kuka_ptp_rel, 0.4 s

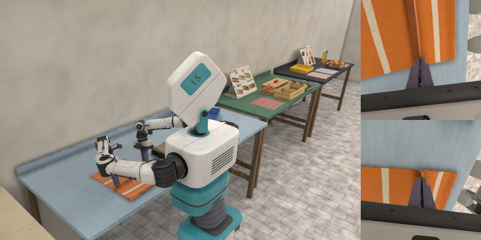R joints 81 15 -94 49 -80 89 -57, 538 -130 846, -26 8 -96, -97 -2 26, 3. L joints 76 12 -82 49 89 -93 -52, 532 103 844, -26 -9 -96, -96 -2 26, 3. Torso joints 377. Base. Camera -632 986 1880, 58 -71 -41, -77 -64 3

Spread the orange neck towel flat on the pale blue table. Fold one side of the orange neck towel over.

R: PTP_REL {A1 -0.17, A2 -0.65, A3 0.05, A4 -1.38, A5 0.15, A6 0.26, A7 -0.72}
R: GRIP(3.5)
L: PTP_REL {A1 -0.11, A2 -0.17, A3 -0.02, A4 -0.34, A5 -0.06, A6 0.12, A7 -0.19}
L: GRIP(3.7)
